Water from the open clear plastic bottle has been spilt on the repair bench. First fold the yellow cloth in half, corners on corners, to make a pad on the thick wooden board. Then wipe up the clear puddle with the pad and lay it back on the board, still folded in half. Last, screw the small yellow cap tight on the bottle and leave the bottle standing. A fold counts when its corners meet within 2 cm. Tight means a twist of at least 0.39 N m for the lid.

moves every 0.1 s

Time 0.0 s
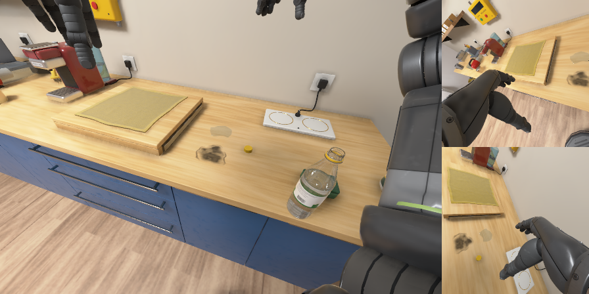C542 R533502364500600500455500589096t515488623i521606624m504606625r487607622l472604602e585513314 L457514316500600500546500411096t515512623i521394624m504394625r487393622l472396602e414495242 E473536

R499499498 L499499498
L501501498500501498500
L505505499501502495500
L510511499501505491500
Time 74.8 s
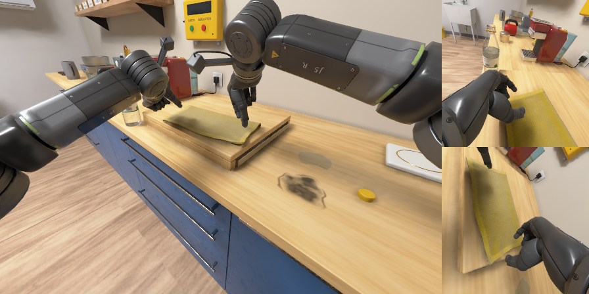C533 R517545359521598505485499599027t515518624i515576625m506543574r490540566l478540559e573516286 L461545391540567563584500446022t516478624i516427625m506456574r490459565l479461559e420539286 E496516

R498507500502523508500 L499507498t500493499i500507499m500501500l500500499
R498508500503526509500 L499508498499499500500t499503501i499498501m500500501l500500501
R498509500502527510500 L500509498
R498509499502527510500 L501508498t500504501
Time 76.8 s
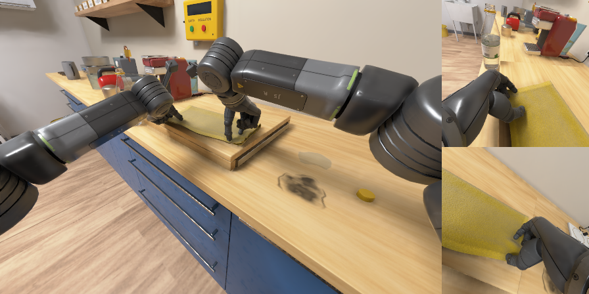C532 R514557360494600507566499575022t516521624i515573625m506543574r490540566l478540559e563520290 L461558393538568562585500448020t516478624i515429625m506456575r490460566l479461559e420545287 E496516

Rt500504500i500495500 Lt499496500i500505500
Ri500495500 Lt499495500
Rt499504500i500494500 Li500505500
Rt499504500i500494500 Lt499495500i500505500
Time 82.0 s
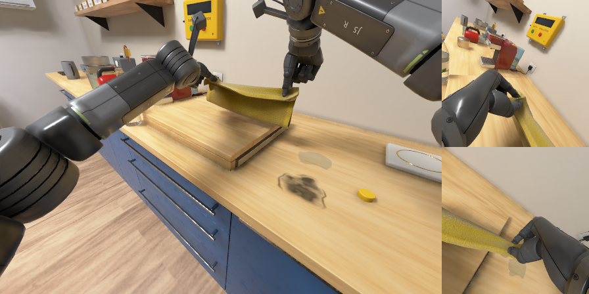C533 R552528369493600506562500579000t517536624i516554626m506545563r490543556l478542551e573512284 L497525398564541565566513426000t517465624i517449625m506455563r490457556l478458551e437537289 E496516

R549502490500499500500 L558492499511509496500
R547502490500498500500 L557493499510509496500e539500500
R546502490 L555493499510509497500e542495496
R542505490500499500500i511454468 L550494497510509497500e540494495
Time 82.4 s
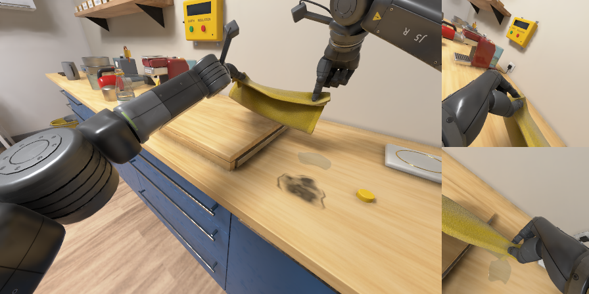C532 R571530366493600506561499580000t517536624i516554626m506545563r490543556l478542551e590514279 L521522399574529561557521421000t517465624i517449625m506455563r490457556l478458551e452537289 E496516

R536508490500499500500 L544499496509508497500e538501495
R524515490 L529508494506506497500
R511522489499499499500 L515518492504503499500
R501527488 L502525489500500500500
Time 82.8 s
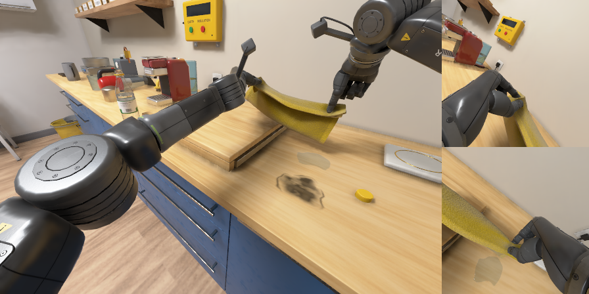C532 R580538362494600505559500580000t517536624i516554626m506545563r490543556l478542551e601519274 L532527397578523558552526419000t517465624i517449625m506455563r490457556l478458551e459538289 E496516

R496527487500498500500e518511493 L498528485497498501500
R498526485500498500500e519511490 L499526482494497503500
R500525482499497499500 L502524480491495505500
R502524481499497499500 L504521479489494506500
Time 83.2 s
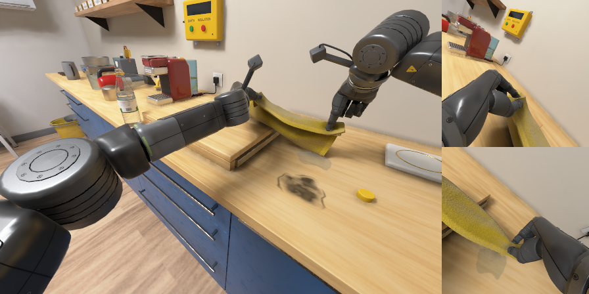C532 R580549356495600505557499582000t517536624i516554626m506545563r490543556l478542551e610523270 L532538390574532560556520420000t517465624i517449625m506455563r490457556l478458551e452541290 E496516

R502524481499496499500 L504521479488494507500
R502522481499496499500 L504520480487494507500
R503520482499497499500 L506519480488494507500i510543469
R504517481499497499500 L507516479488494506500
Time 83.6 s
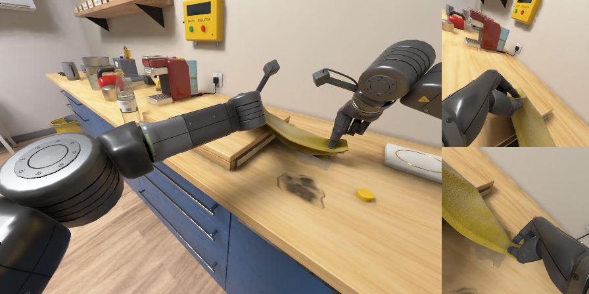C532 R581558349496600504553499585000t517536624i516554626m506545563r490543556l478542551e617528265 L534548382564549559562513422000t517465624i517449625m506455563r490457556l478458551e454538290 E496516

R506516481499497500500 L509515479489494506500
R505514482499497500500 L507512481490494505500
R504513484499497499500 L506512483491495505500
R498509490 L499508490493496504500
